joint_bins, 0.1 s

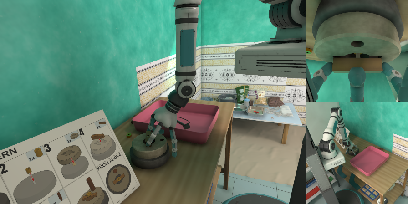R joints -47 56 121 2 -32 -36, 419 381 92, 41 41 -82, 4 88 47, 111, tips 0 -118 127, 110 -36 130, 31 40 148, 13 -17 94, -47 -17 149. Torso joints 848. Base. Camera -72 804 489, 69 -63 -34, -70 -71 -10

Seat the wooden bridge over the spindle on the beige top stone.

128 129 127 128 128 128 156 128 128 128 128 128 128 128 128 128 128 128 128 128 128 128 128 128 128 128
